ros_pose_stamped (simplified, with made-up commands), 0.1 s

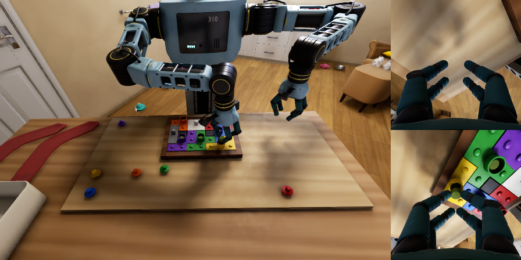R 431 68 86, -8 12 -99, -85 -53 1, 15, tips 19 -15 131, 19 15 131, -19 8 129, -19 -9 129. L 356 293 118, -3 3 -100, -68 -73 0, 28, tips 19 22 131, 19 -22 131, -19 -22 131, -19 22 131. Base. Camera 881 -23 522, -74 -3 -67, 0 100 -4
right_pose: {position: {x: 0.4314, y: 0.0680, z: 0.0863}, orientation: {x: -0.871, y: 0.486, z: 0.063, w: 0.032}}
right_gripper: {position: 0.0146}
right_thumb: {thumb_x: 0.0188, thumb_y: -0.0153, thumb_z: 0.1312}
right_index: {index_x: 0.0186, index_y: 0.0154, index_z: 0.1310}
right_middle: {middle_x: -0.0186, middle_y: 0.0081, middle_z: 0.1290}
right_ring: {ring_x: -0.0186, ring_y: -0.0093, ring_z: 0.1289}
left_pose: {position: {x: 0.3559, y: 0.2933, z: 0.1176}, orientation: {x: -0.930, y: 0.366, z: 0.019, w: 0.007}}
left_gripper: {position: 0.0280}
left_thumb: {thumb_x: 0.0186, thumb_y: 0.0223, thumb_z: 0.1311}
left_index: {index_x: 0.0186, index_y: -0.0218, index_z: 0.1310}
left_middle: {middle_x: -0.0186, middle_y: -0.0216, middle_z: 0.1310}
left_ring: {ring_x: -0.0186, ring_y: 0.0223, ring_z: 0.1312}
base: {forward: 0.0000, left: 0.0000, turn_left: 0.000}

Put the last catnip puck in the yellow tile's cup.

right_pose: {position: {x: 0.4318, y: 0.0679, z: 0.0850}, orientation: {x: -0.871, y: 0.486, z: 0.063, w: 0.033}}
right_gripper: {position: 0.0003}
right_thumb: {thumb_x: 0.0188, thumb_y: -0.0108, thumb_z: 0.1299}
right_index: {index_x: 0.0186, index_y: 0.0078, index_z: 0.1289}
right_middle: {middle_x: -0.0186, middle_y: 0.0080, middle_z: 0.1290}
right_ring: {ring_x: -0.0186, ring_y: -0.0092, ring_z: 0.1289}
left_pose: {position: {x: 0.3558, y: 0.2933, z: 0.1176}, orientation: {x: -0.930, y: 0.366, z: 0.019, w: 0.007}}
left_thumb: {thumb_x: 0.0186, thumb_y: 0.0230, thumb_z: 0.1311}
left_index: {index_x: 0.0186, index_y: -0.0219, index_z: 0.1310}
left_middle: {middle_x: -0.0186, middle_y: -0.0219, middle_z: 0.1311}
